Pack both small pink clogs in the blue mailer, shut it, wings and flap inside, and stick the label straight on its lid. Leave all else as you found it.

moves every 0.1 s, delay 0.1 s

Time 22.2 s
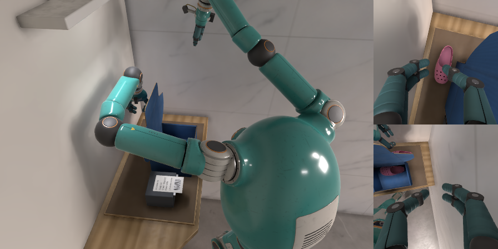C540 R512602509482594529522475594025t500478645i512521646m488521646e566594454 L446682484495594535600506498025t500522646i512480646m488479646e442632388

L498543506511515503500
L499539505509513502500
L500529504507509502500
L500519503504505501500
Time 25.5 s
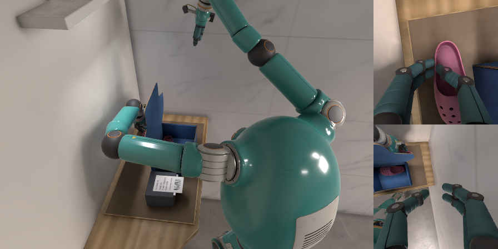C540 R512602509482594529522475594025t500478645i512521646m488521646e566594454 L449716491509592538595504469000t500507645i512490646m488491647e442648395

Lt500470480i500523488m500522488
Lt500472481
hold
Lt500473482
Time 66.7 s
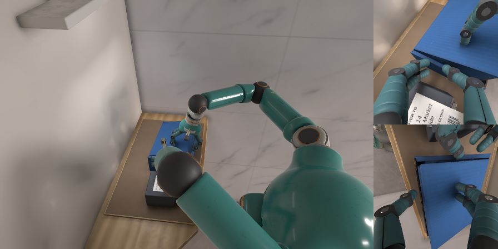C540 R498693440477597504405477520079t500452646i512548646m488548646e578645470 L478697422480574565597504524026t500524646i512481646m488480646e498603330

R507513499t500499500 L502480484t500503501
R507515499 L502477484t500496499
R506517499i500498501 L503483487t500494498
R505515499 L502491493
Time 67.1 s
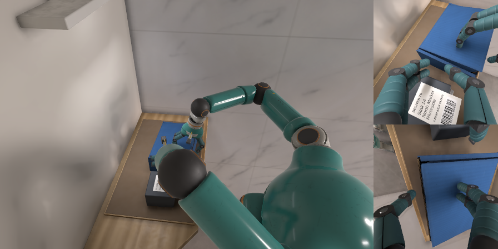C540 R501698440477597504405477520082t500451646i512550646m488550646e580647470 L479689415480574565597505525026t500524647i512481646m488480646e500594324

R503511500m500496501
R501506500i500496501
Ri500496500
Ri500496500
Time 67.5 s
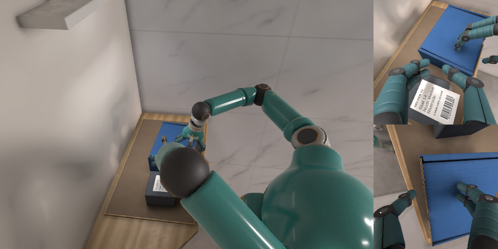C540 R501700439477597504405477520081t500451646i512549647m488549647e581648471 L479688415480574564597505524023t500521646i512481646m488480646e500593323

Rm500496500
hold
Ri500497500
hold
L500502500
Ri500497500
hold
R501502500
hold
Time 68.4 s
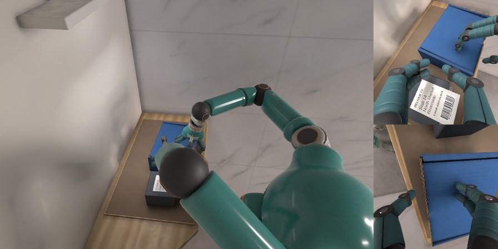C540 R501700439477597504405477520080t500451646i512548647m488548647e581648471 L479688415480574564597505524023t500521646i512481646m488480646e500593323

R501503500
R501504500
R501504500i500498500m500497500
R501505500
hold
R501506500i500498500
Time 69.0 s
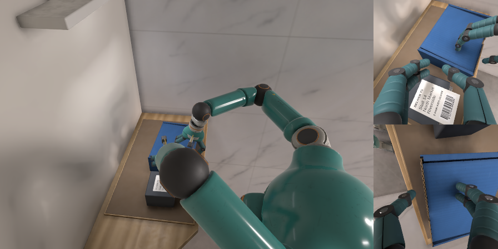C540 R501701439477597505405476520080t500451646i512548646m488548647e581648471 L480688415480574564597505524023t500521646i512481646m488480646e500593323

Rm500496500
hold
hold
hold
R502499500 L496498496501499502500i500499500
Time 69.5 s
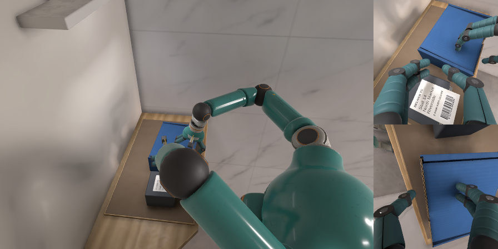C540 R501701439476597505405476520080t500451646i512548646m488548646e581649471 L480688415480574564597505524023t500521646i512481646m488480646e500594323

R502491500t500504500i500494501m500493501 L494494490502499505500
R502477500t500512500i500487500m500487500 L493487482503499510500e482501470
R501466501502500500500i500488500m500488500 L494481477504499513500
R500463502506501501500t500509500i500488500m500488500 L496483480504500510500e485502469
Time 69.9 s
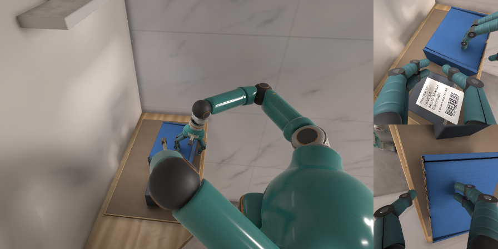C540 R502696439478597504405477520070t500455646i512542647m488542647e581647471 L477685411473570566596512526024t500521646i512480646m488480646e495594316

R497466502509502502500t500511500i500488500m500488500 L497488486502501507500e488504476
R490470504513503503500t500512500i500488500m500488500 L497494493e494502487
R484474506516504503500t500512500i500489500m500490500 Le498501496
R478482508514504503500t500506500i500495500m500495500
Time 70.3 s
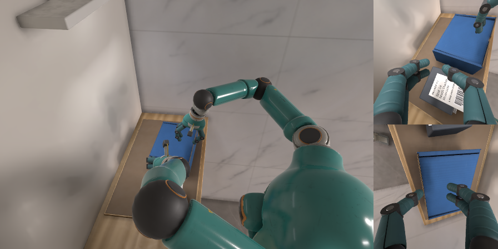C540 R499680441474594521406470519038t500470646i512526647m488526647e575638468 L476679404466564569594522526024t500521646i512480646m488480646e490595305

R474490511510503502500t500506500i500496500m500497500
R472495515504501501500t500504499i500497499m500497499
R471495517498499500500t500503500i500499500m500499500
R471493515495499499500
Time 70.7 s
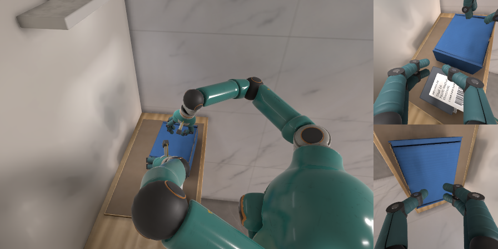C540 R488675447473591532408467519026t500477645i512521646m488521646e566637465 L476679404466564569594522526024t500521646i512480646m488480646e490595305

R473493511494499499500
R479494506
R486495503
R493498502
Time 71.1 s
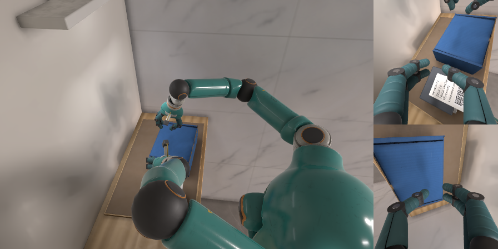C540 R478672451474593525407469520026t500478646i512521647m488522647e560637461 L476679404466564569594522526024t500521646i512480646m488480646e490595305

hold
hold
hold
B499498500
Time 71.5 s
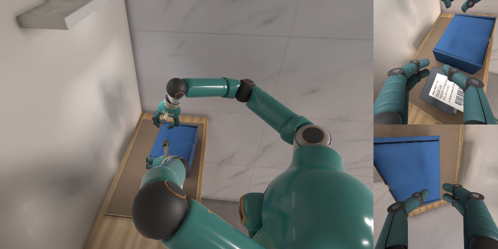C540 R477672451474593526407469520026t500478646i512521647m488522647e560637461 L476679404466564569594522526024t500521646i512480646m488480646e490595305

B498494500
B495488499
R501500501499500500500 B492481498
B490476498
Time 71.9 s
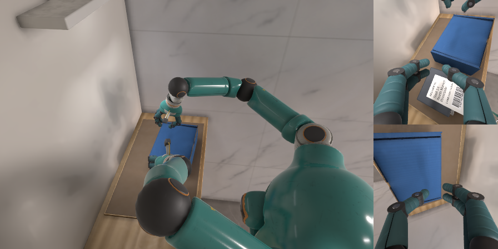C540 R479672454474593526407469520026t500478646i512521647m488522647e562637463 L478679407466564569594522526024t500521646i512480646m488480646e492595307

R502500501 B488471498
B487468498
B486466498
B486465498
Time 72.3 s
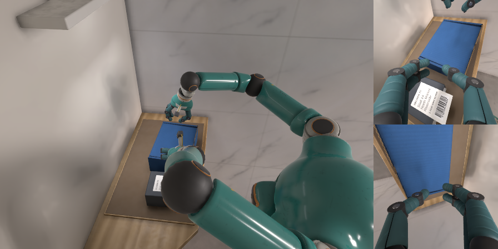C540 R492672465474593525407469521026t500478646i512521647m488522647e575637474 L491679419467564569594522525024t500521646i512480646m488480646e504595320

B486466498
B486468498
B487471498
B489474498
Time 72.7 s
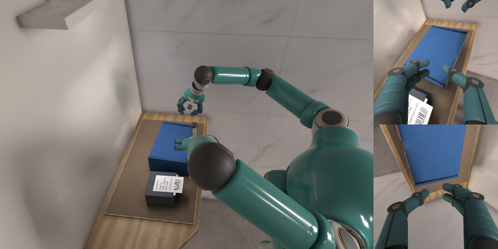C540 R503672475474593525407469521026t500478646i512521647m488522647e585637483 L501679429467564569594522524024t500521646i512480646m488480646e513595328

B492479498
B495486499
B497493500
hold
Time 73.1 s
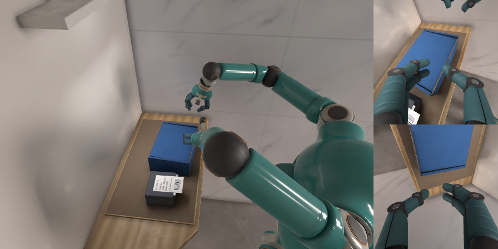C540 R510672482474593525408469522026t500478646i512521647m488522647e593637489 L508679435467564569594522524024t500521646i512480646m488480646e521595335

hold
hold
hold
hold
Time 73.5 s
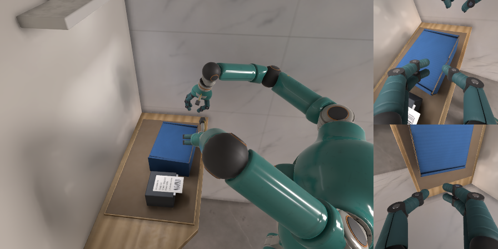C540 R510672481475593525407469522026t500478646i512521647m488522647e593637490 L508679435467564569595522524024t500521646i512480646m488480646e521595335

hold
hold
L499505494498499504500t500501500i500499500m500499500
L497511487496497509500
L496518476492494516500
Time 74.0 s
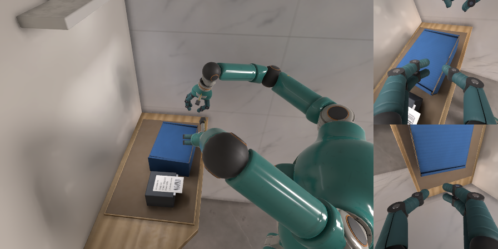C540 R510672481475593525407469522026t500478646i512521647m488522647e593637490 L508680434466564568594524524024t500521646i512480646m488480646e521595336

L496521467489492522500m500499500e509499521
L498520461486492526500e517495531
L500518459482492525500
L501520459477492522500
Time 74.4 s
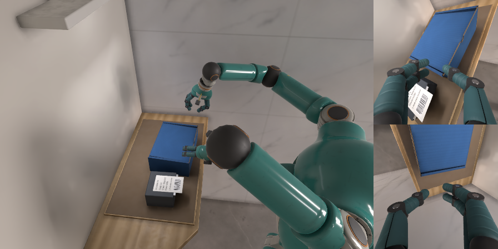C540 R510672481474593525407469522026t500478646i512521647m488522647e593637490 L506688420441559555580554527026t500522646i512479646m488479646e524595344

L502521461474492518500
L504523465473492512500
L505523470473492506500
L505519479479493503500
